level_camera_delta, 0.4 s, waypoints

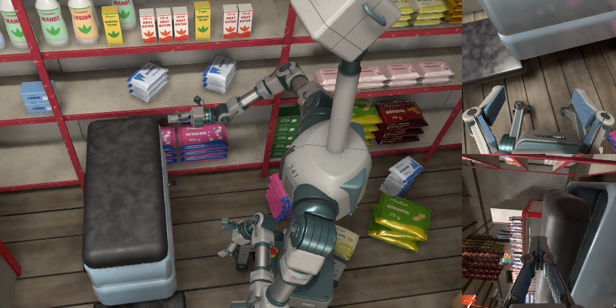R -179 1419 1272, -98 -1 -18, -3 99 11, 0. L 39 1581 807, -63 77 5, 13 4 99, 96. Base. Camera 2192, 4 79 61, 100 -5 0

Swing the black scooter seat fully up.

R473562516488503498501 L500500500 B500500500
